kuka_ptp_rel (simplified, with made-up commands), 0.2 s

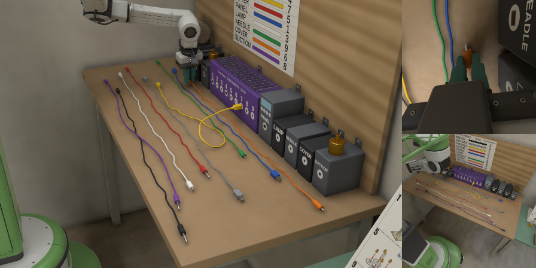R joints -87 63 103 93 -51 -80 -107, 698 278 868, 4 19 -98, 100 7 5, 12. Torso joints 552. Base. Camera 121 -1336 1553, 32 82 -48, 93 -37 -2

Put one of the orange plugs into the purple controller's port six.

PTP_REL {A1 -0.23, A2 2.86, A3 0.78, A4 5.71, A5 -1.42, A6 -1.51, A7 1.52}
GRIP(0.1)
SET_torso({t1 -0.8})
